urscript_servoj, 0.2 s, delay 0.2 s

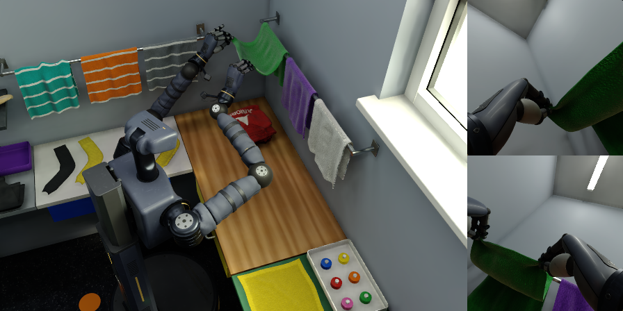R joints 97 0 -73 89 -24 -66 79, 598 163 1290, 96 26 -3, 1 9 100, 0, tips 15 43 125, 22 52 126, 4 50 125, -12 47 121, -28 49 109. L joints 59 46 -14 101 8 -28 40, 654 358 1289, 100 -1 -3, -3 0 -100, 0, tips 16 -40 124, 22 -50 126, 5 -47 125, -12 -46 122, -28 -88 110. Torso joints 550. Base. Camera -321 -1085 2397, 39 57 -73, 82 -57 -1
servoj([1.6984, 0.0034, -1.2666, 1.5487, -0.4163, -1.1436, 1.3784]) # right
rq_move(255) # right
set_thumb([0.015, 0.043, 0.125]) # right
set_index([0.022, 0.052, 0.126]) # right
set_middle([0.004, 0.050, 0.125]) # right
set_ring([-0.012, 0.047, 0.121]) # right
set_little([-0.028, 0.049, 0.109]) # right
servoj([1.0381, 0.7955, -0.2493, 1.7667, 0.1465, -0.4871, 0.6991]) # left
rq_move(255) # left
set_thumb([0.016, -0.040, 0.124]) # left
set_index([0.022, -0.050, 0.126]) # left
set_middle([0.005, -0.047, 0.125]) # left
set_ring([-0.012, -0.046, 0.122]) # left
set_little([-0.028, -0.088, 0.110]) # left
set_torso([0.550])
set_base([0.000, 0.000, 0.0000])

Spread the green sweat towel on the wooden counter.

servoj([1.7025, 0.0042, -1.2638, 1.5637, -0.4130, -1.1553, 1.3707]) # right
set_thumb([0.021, 0.083, 0.100]) # right
set_index([0.019, 0.026, 0.113]) # right
set_middle([0.005, 0.039, 0.119]) # right
servoj([1.0367, 0.8034, -0.2442, 1.7828, 0.1492, -0.4971, 0.7025]) # left
set_thumb([0.021, -0.079, 0.101]) # left
set_index([0.018, -0.027, 0.114]) # left
set_middle([0.005, -0.036, 0.119]) # left
set_ring([-0.012, -0.047, 0.122]) # left
set_little([-0.028, -0.089, 0.110]) # left
set_base([-0.027, 0.000, -0.0002])
